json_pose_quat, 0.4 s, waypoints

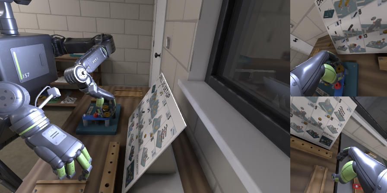R 503 -341 123, -1 0 -100, 100 0 -1, 50, tips 15 14 124, 24 79 125, 6 79 125, -10 41 66, -21 39 59. L 446 -11 87, 0 0 -100, -63 -78 0, 22, tips 15 -29 124, 24 -66 125, 6 -67 125, -10 -40 60, -21 -40 55. Base. Camera 730 -585 478, -17 89 -43, 98 21 6
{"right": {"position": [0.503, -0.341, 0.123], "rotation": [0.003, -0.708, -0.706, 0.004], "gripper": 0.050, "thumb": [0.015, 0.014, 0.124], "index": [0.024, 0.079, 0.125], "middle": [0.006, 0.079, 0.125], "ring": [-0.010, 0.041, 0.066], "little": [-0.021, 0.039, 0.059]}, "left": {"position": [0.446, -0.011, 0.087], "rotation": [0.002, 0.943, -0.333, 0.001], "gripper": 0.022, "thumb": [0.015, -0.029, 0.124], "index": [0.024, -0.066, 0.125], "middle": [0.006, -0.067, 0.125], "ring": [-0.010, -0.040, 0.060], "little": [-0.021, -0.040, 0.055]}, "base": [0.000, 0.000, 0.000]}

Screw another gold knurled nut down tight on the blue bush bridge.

{"right": {"thumb": [0.015, 0.013, 0.124], "middle": [0.006, 0.080, 0.125], "ring": [-0.010, 0.040, 0.065]}, "left": {"rotation": [0.003, 0.716, -0.698, -0.002], "gripper": 0.007, "thumb": [0.016, -0.044, 0.120], "index": [0.023, -0.058, 0.123], "middle": [0.006, -0.061, 0.123], "ring": [-0.010, -0.041, 0.057], "little": [-0.021, -0.041, 0.052]}}
